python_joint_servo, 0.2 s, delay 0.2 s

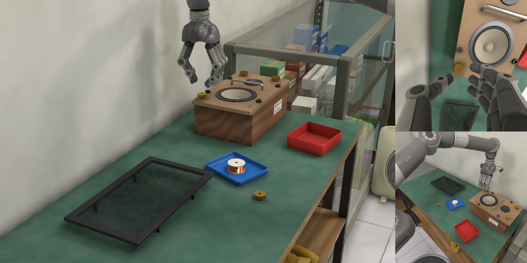R joints -3 67 -50 58 20 90 120, 728 -233 195, -5 1 -100, -99 11 5, 34, tips 0 -30 176, 30 27 178, 0 28 178, -30 27 178. Torso joints 843. Base. Camera 378 1218 683, 22 -88 -41, -97 -24 -1
arm.servo_j([-0.053, 1.163, -0.879, 1.013, 0.342, 1.573, 2.099])
arm.gripper.move(0.034)
arm.move_thumb(0.000, -0.030, 0.176)
arm.move_index(0.030, 0.027, 0.178)
arm.move_middle(0.000, 0.028, 0.178)
arm.move_ring(-0.030, 0.027, 0.178)
torso.move(0.843)
base.move(0.000, 0.000, 0.000)

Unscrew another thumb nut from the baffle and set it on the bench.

arm.servo_j([-0.042, 1.208, -0.905, 0.986, 0.400, 1.564, 2.264])
